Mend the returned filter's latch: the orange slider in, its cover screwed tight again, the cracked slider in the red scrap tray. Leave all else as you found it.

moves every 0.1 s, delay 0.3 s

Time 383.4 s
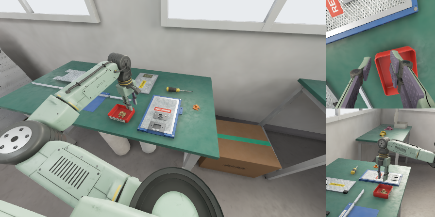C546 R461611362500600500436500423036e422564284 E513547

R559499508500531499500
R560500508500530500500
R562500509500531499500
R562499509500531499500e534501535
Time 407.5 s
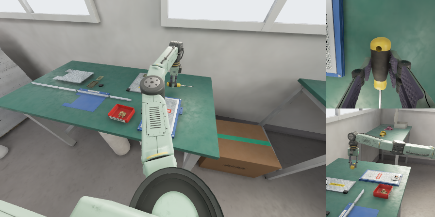C546 R519611420500600501513499599032e491564334 E513547

R505489505516536501500
R506489505516535504500
R506489506517535506500e473497490
R506490506517534508500
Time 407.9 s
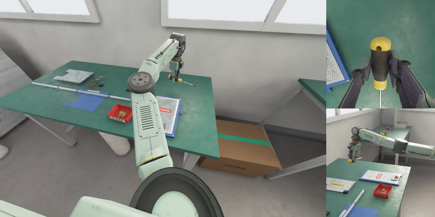C546 R521603422505598521558480579032e477562331 E513547

R506490505517534510500
R507491506518533511500
R506491506519531513500e480499490
R505493504519530515500
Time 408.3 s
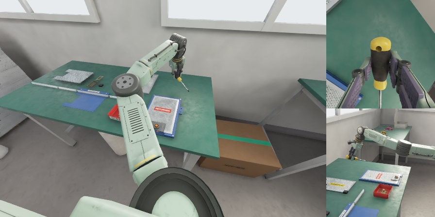C546 R524599425510590542591475532032e466561327 E513547

R505496502518528516500
R503507498512518511500
R501515494506508505500
R499516490502503501500
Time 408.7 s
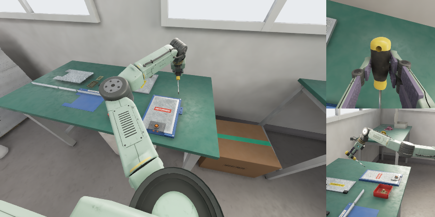C546 R526596427515578561598494483032e458562323 E513547

R498510489499501500500
R497500489495500501500
R497493489492500502500
R497489488489500503500e508484502
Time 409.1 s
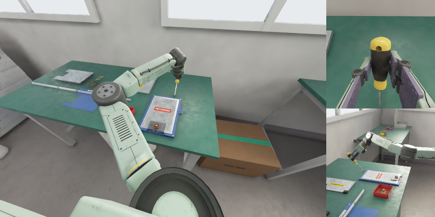C546 R526602423516575564597500475032e453565320 E513547

R497488487487500503500e511482503
R496488485486500504500
R496489484486500504504
R497491483486499503500
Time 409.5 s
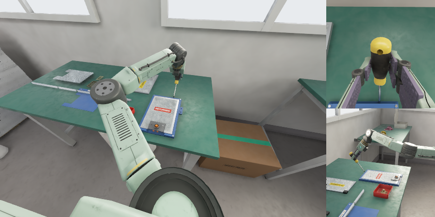C546 R525598418514584552597500475032e455560321 E513547

R496492483487499503500
R496494482487500503500
R496495482486500503500
R496497482487500503500
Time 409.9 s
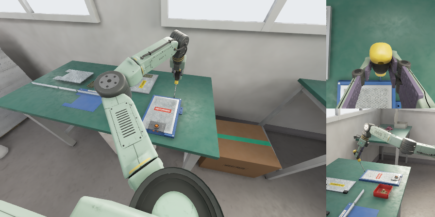C546 R523593411509593535597500476032e460554322 E513547

R496499483488500503500e508492501
R496500484488499503500e508494501
R497502486488499502500
R498503488490500502500
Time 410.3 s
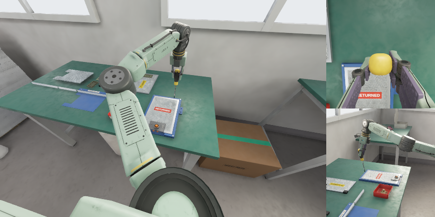C546 R521590403504598518597500475032e465551323 E513547

R498503490492500502500
R498503492494500501500
R498503495495500501490
R498501497
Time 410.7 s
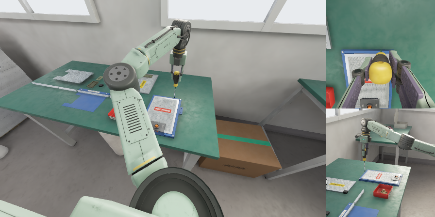C546 R520589398501600504597500475032e468550325 E513547

hold
hold
hold
R500489502
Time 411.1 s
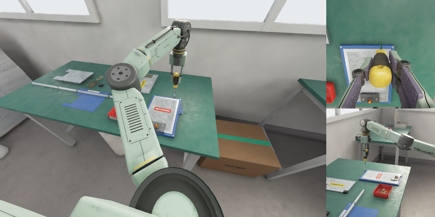C546 R519590396500600500597500475031e468551325 E513547

R501477503499498500500
R500472498500490500500e507483496
R497475491501479501500
R493484484501463501500
R493494479500450500500e479490485
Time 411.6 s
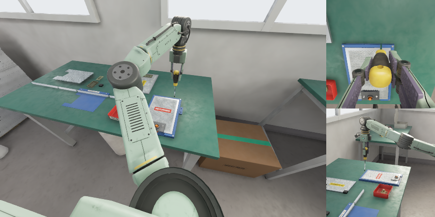C546 R520584397500600499598499478031e471547325 E513547

R492500477499446499500e478488483
R491500476499445500500e479487481
R491500475500444500500e480486480
R492500476500444500500e480495484
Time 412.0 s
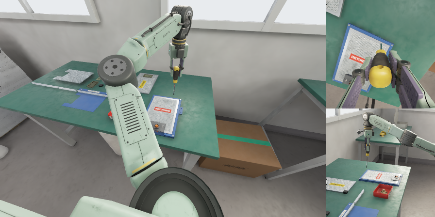C546 R517578389500600500593500537031e464541319 E513547

R492500476499443500500
R492500476499444500500e482501487
R492499477500445500500e482501486
R492500477500445500500e482503486
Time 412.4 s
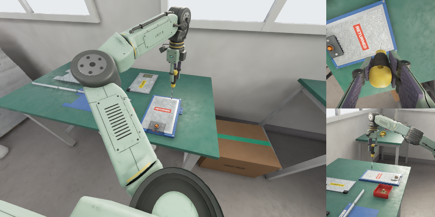C546 R513578378500600500533500595031e455537311 E513547

R491500476499443500500e483499484
R492499476499445500500e484500484
R492499476499444500500e484501484
R492500476500444500500e485500483
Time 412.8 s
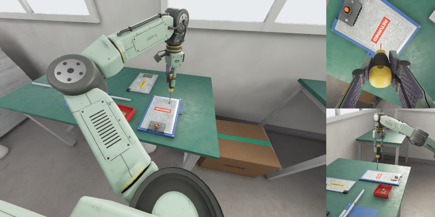C546 R510578368500600501451499587031e447538304 E513547

R492500477500445500500e485502484
R492500477499445500500e487498482
R491500477499445500500e487499482
R491499476499445500500e487499481
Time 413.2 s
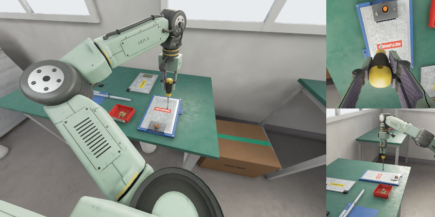C546 R506578357500600501402499521031e440538297 E513547

R492499476500444500500e487502482
R492500476500443500500e487506484
R492500477499445500500e487509486
R492500477499446500500e489504484
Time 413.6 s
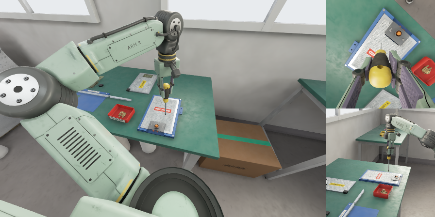C546 R502578347500600500419500441031e434537288 E513547

R493501480499451500500e490501483
R495504484500459500500e492502486
R497510491500476500500e493507493
R498514496
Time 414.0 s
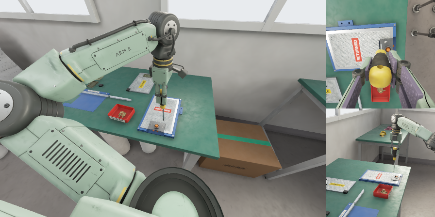C546 R499578336500600500488500401031e429539281 E513547

R500510499
hold
R500500500
hold
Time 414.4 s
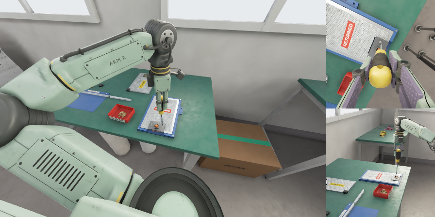C546 R497582333500600500518500402031e427542279 E513547

hold
R500501500
R500502501
R500504501
R500506500500504500500
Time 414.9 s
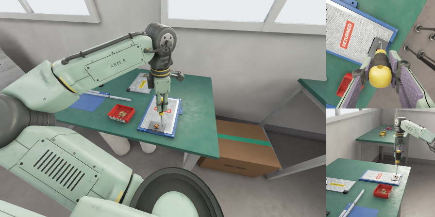C546 R497583333500600500518500402031e427542280 E513547

R501504501500523500500
R501501502500544500500e498519513
R501500502500554500500e500511509
R502500502500556499500e501503504
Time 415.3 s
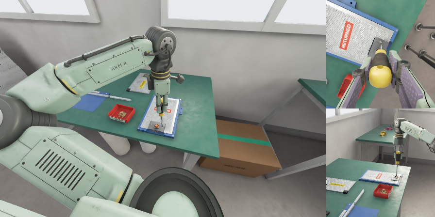C546 R497585333500600500511500401031e427543280 E513547

R503500501500556499500e501502503
R503500500500556500500e501501503
R503500500500556500500e501498501
R503500500500557499500e501499501
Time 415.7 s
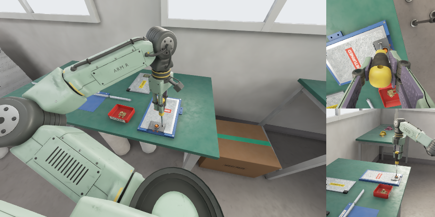C546 R498585334500600500428500431031e427549284 E513547

R503500499500556499500e500501501
R502500498499556499500e500499499
R502500498499556499500e500504502
R502500498500556499500e500504502
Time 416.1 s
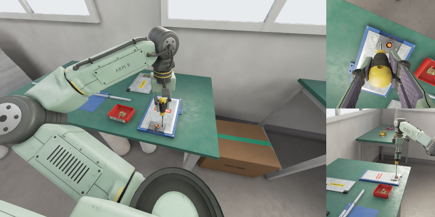C546 R499586334500600500400500509031e427548285 E513547

R501500497500555499500e499500498
R500500497500557499500e499501498
R500500497500555500500e499503500
R500500497499556500500e499500499
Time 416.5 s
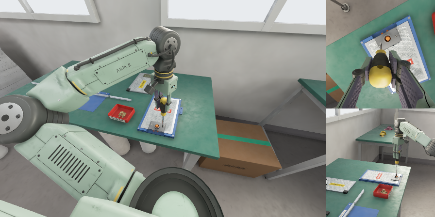C546 R500585333500600500442499581031e427548285 E513547

R499500498499556500500e499500498
R499501498499556499500e498500496
R498501499500556499500e498500496
R498500499500556499500e499498496
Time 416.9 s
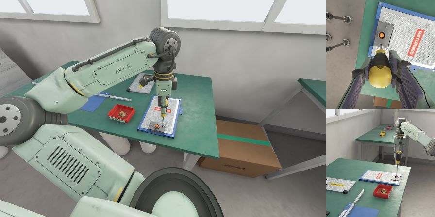C546 R499585332499600500522500597031e427549285 E513547

R498500500500557500500e498500497
R498500500500556500500e498504499
R497499501500556499500e498503498
R497499501500552499500e498502498
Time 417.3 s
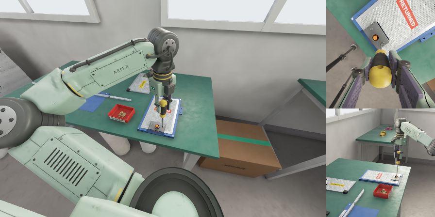C546 R499586331500600500588500547031e426548283 E513547

R499500500500532500500e499500499
hold
R500500500500502500500
hold
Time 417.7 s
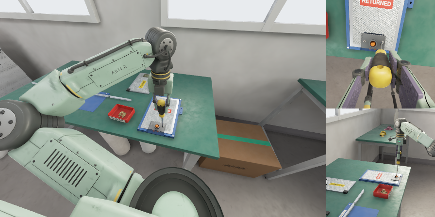C546 R498586331500600500598500480031e426549283 E513547

hold
R501498500
R502496500500496500500
R502496499500476501500e503483493
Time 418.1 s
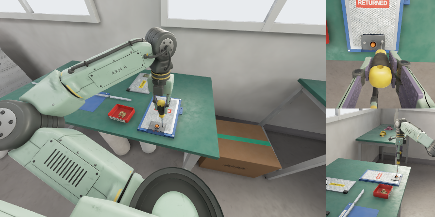C546 R498586331500600500597500478031e426549283 E513547

R502499499500455501500e505472485
R502500499500446500500e503483490
R503499500500443500500e501496498
R503500501500445500500e502496500
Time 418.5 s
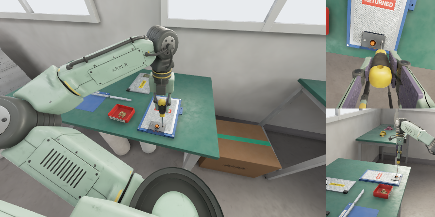C546 R499585331499600500599501512031e427543280 E513547

R503500501500443500500e502497501
R502499501500443500500e500502503
R502500502500443500500e500503504
R501500502500444500500e502497501
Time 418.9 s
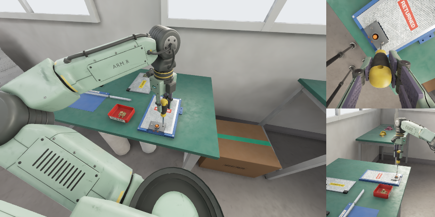C546 R500584331500600500556500583031e428540280 E513547

R501500502500443500500e501498501
R500499502500443500500e500503503
R500500503500444500500e500503503
R499500503500443500500e501498500
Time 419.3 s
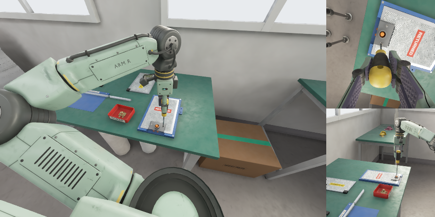C546 R500585332500600500473500596031e428541281 E513547

R499499503500444500500e501497499
R498499502500444500500e500501500
R498500502500443500500e500500499
R498500501500443500500e499500499
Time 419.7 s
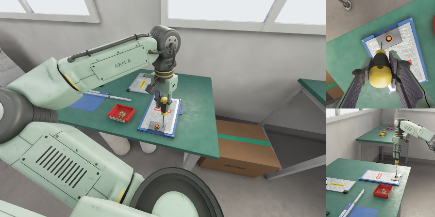C546 R500585333500600500410500543031e429540281 E513547

R497500500500443500500e499502500
R497500500500444500500e498504500
R497500500500443500500e499501498
R498499499500444500500e499498496
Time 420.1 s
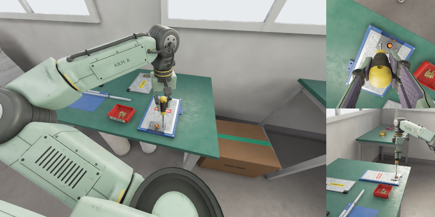C546 R499585334500600500408500460031e428541281 E513547

R498499498500447500500e498502498
R499500499500466500500e498506502
hold
hold
